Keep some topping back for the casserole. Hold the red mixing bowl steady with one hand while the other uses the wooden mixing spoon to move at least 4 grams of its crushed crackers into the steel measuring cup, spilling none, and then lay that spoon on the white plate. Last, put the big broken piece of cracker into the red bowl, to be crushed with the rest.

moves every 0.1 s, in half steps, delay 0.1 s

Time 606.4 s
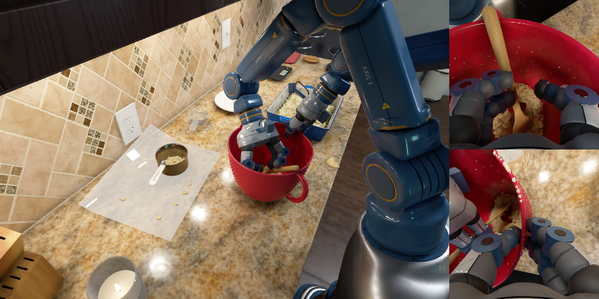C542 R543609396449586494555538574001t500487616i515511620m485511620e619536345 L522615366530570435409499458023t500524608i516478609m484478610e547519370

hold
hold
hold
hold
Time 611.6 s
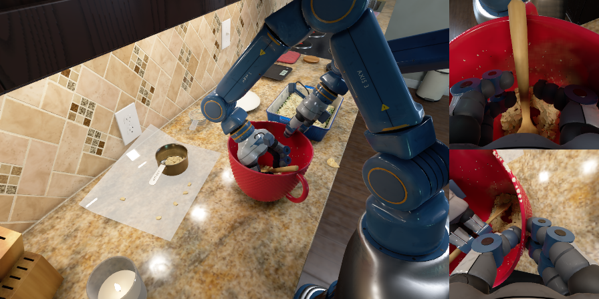C542 R543609396449586494555538574001t500487616i515511620m485511620e619536345 L527617365565567464434525429021t500523608i516479609m484479609e541523371

hold
hold
hold
hold
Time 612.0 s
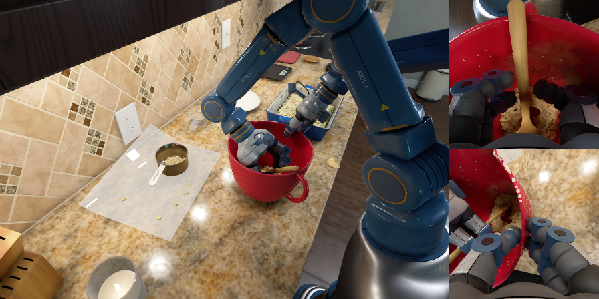C542 R543609396449586494555538574001t500487616i515511620m485511620e619536345 L527617365565567464435525429021t500523608i516479609m484479609e541523371

hold
hold
hold
L500500500504494495500t500498500i500502500m500502500
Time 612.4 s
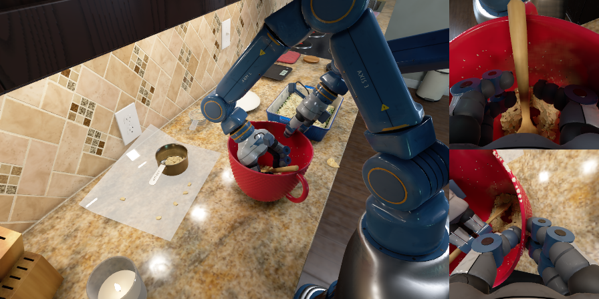C542 R543609396449586494555538574001t500487616i515511620m485511620e619536345 L527617365565567464435525429021t500523608i516479609m484479609e541523371

L503500500505490491500t500495500i500505500m500505500
hold
L500500500502498499500t500495500i500505500m500505500
Lt500498499i500502499m500502499
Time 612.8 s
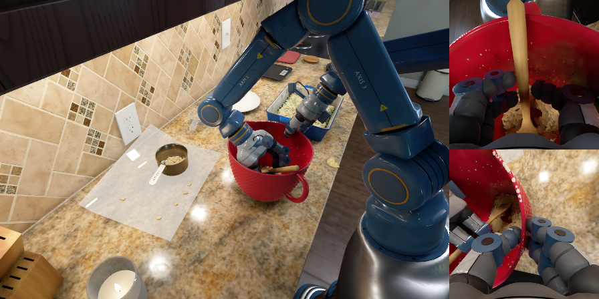C542 R543609396449586494555538574001t500487616i515511620m485511620e619536345 L528617365569565468439530427015t500519608i516482610m484482610e539524371

Lt500495497i500504497m500504497
Lm500504497
hold
Lm500503499
